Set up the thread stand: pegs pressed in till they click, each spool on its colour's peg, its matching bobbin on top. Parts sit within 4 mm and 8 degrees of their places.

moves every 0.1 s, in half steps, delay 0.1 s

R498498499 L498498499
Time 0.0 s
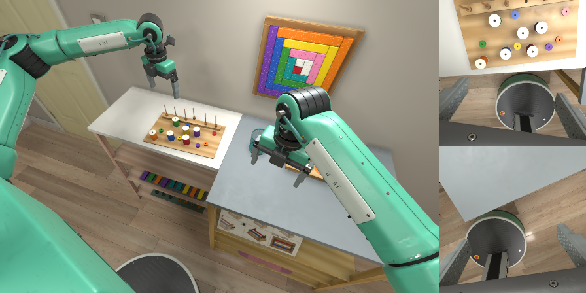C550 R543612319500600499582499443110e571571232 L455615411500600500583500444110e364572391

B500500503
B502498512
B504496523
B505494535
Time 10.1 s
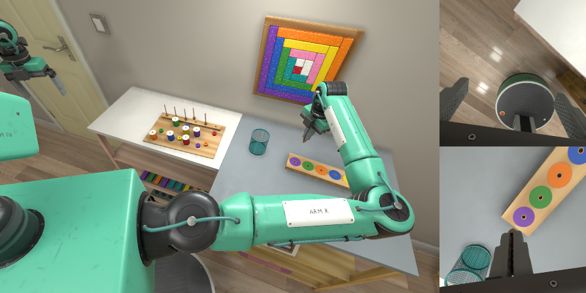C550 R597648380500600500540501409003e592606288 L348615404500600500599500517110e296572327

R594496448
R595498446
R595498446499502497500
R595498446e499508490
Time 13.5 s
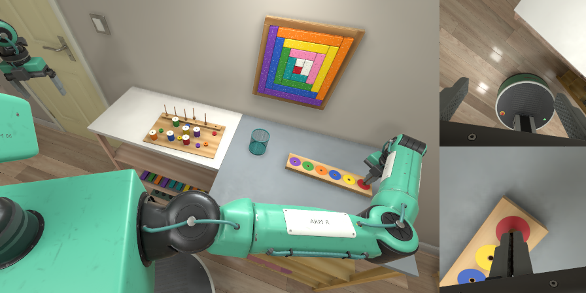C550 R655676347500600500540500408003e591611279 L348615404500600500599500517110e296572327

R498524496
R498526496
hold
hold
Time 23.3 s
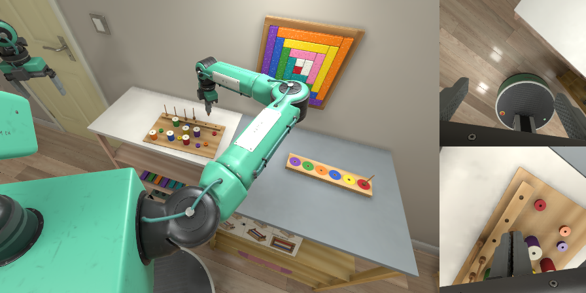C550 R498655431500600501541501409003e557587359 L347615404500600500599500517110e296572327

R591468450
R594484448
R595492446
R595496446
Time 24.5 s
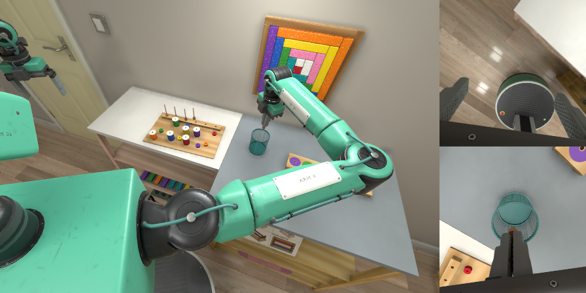C550 R558647398499600500541500409003e589597310 L348615404500600500599500517110e296572327

R595496446
R595496446e508526442
R594496448499502497500e504528449
R594498448e503528451
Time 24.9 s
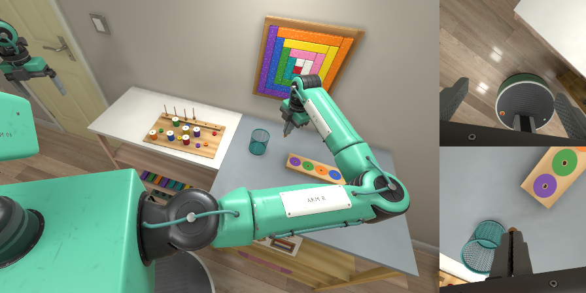C550 R579647387499600500541500409003e591603295 L348615404500600500599500517110e296573327

R594498448
R596498444
R595496446501500498500
R594496448
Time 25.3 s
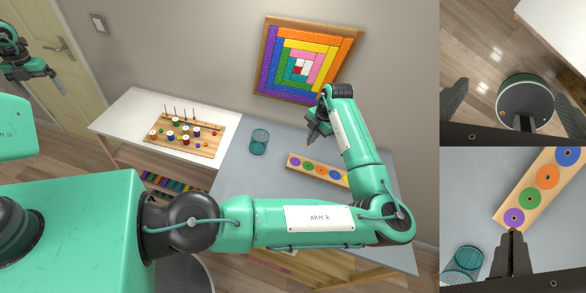C550 R599647375499600500540500408003e592608284 L348615404500600500599500517110e296572327

R594498448e498514476
R594502448e498512483
R594508448e497510485
R592522449
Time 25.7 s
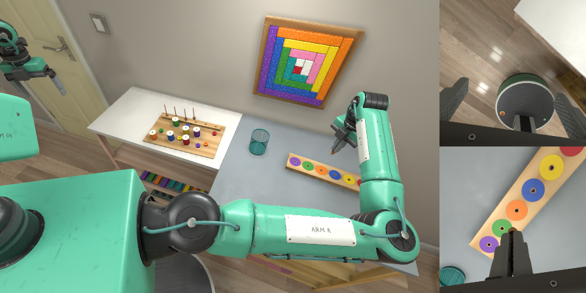C550 R620648364499600500540500408003e591611278 L348615404500600500599500517110e296572327

R585538452
R571560460
R552572470e499508497
R529568482
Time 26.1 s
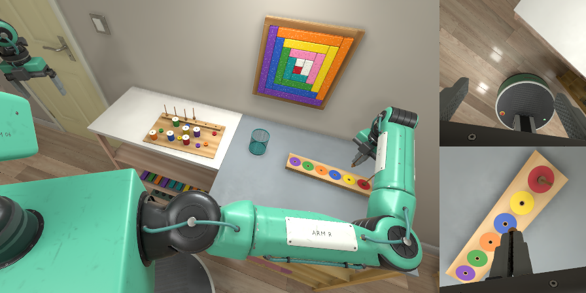C550 R638656354499600500540500408003e591611275 L348615404500600500599500517110e296572327

R512554491
R502528497
hold
hold
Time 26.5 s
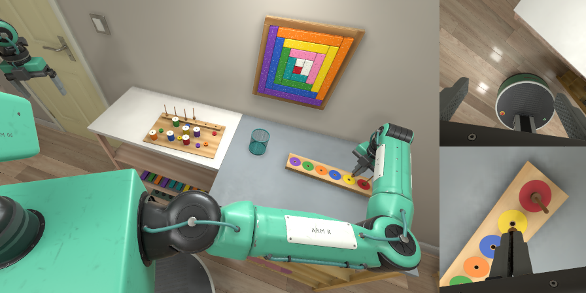C550 R642668352500600500540500408003e591612275 L348615404500600500599500517110e296572327

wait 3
R497498498
R496496500
hold
hold
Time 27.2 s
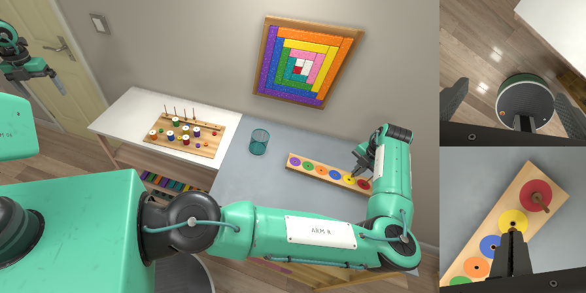C550 R642668352500600500540500408003e591612275 L348615404500600500599500517110e296572327

hold
R499512497
R499522495
R500522496
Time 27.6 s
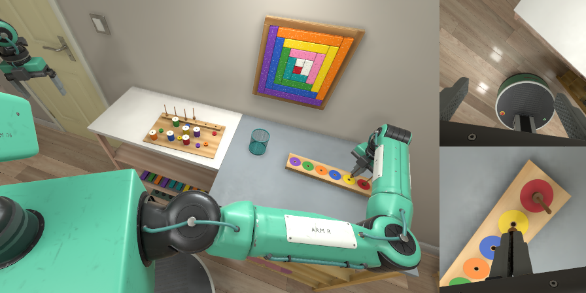C550 R642670352500600500540500408003e591612275 L348615404500600500599500517110e296572327

R499516497
R498510499
R497510498e500508504
R498514496
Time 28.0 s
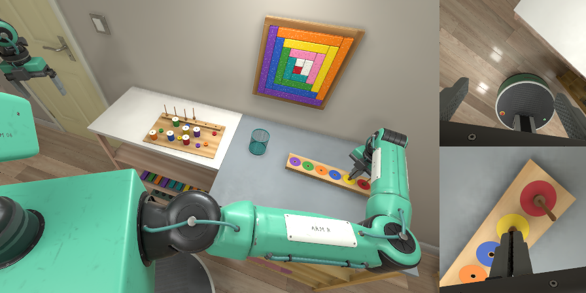C550 R642674352500600500540500408003e591612275 L348615404500600500599500517110e296572327

R499520497
R499524497
R498526496
R498526496
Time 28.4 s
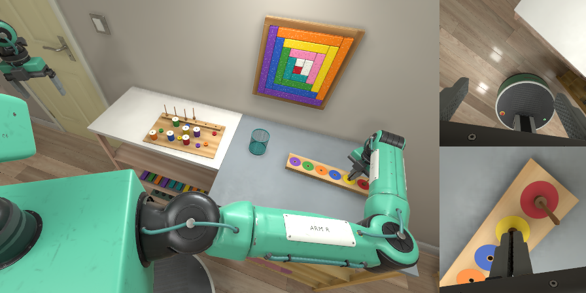C550 R642676352500600500540500408003e591613275 L347615404500600500599500517110e297572328

hold
hold
hold
R500512496
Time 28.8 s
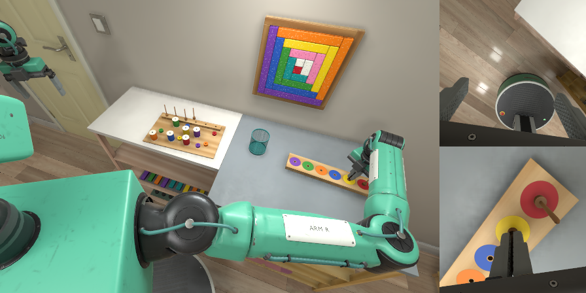C550 R642676352501600500540500408003e591613276 L347616404500600500599500517110e297572328

R499500497
R499496497
hold
hold
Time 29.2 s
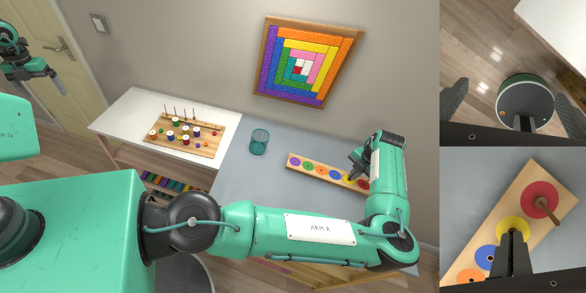C550 R642676352499600500540500408003e591613275 L348615404500600500599500517110e297573328

hold
R497496498501500498523
hold
R498496496500500500500
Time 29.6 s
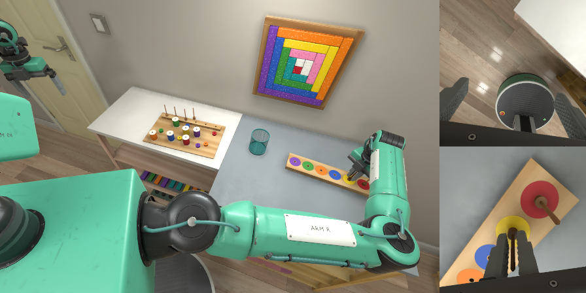C550 R642676352500600500540500408023e591613275 L348615404500600500599500517110e296572327

hold
hold
hold
R498468499e499504502
R498434499
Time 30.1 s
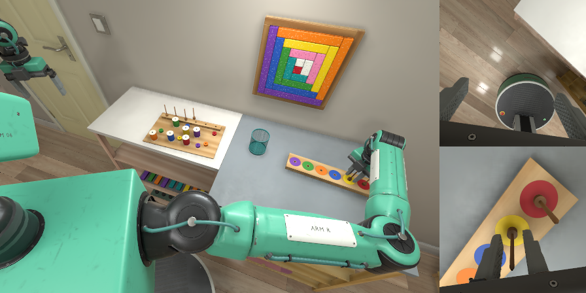C550 R642676352500600500540500408026e591613275 L348615404500600500599500517110e296572327

R496408500
R486398504
R460414518e501494510
R432438535500500500504e503498515
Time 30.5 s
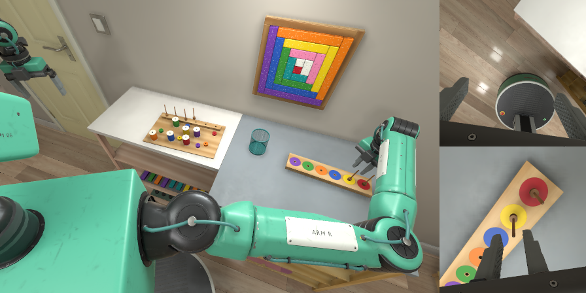C550 R641658353500600500540500408026e591611275 L348615404500600500599500517110e296572327

R413468547e501500514
R405488549e502498517
R400496551e502492520
R400498551e503490527
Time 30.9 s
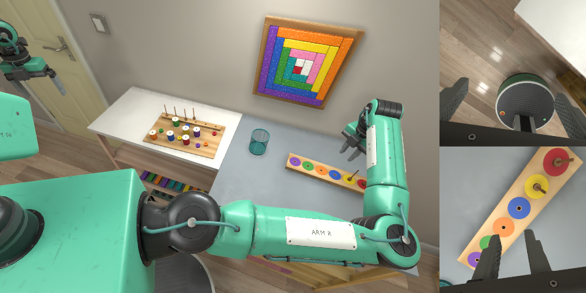C550 R625650362500600500540500408030e591611277 L348615404500600500599500517110e296572327

R400498551e503486532
R401498552e502486540
R400500551
R401498552
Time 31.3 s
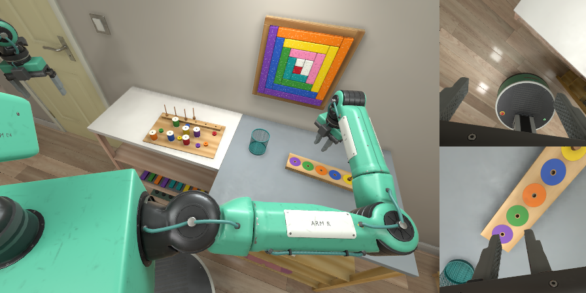C550 R604650374501600500540500408030e592609283 L348615404500600500599500517110e296572327

R400498549501500503500
R400498549
R401496552
R401496552
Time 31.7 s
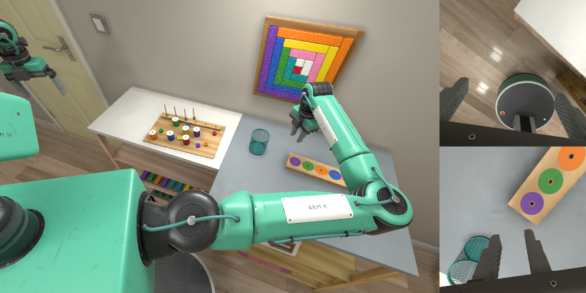C550 R583651385500600500540500408030e592604293 L348615404500600500599500517110e296572327

R402498550
R402498550
R400498549
R400496549e471466583
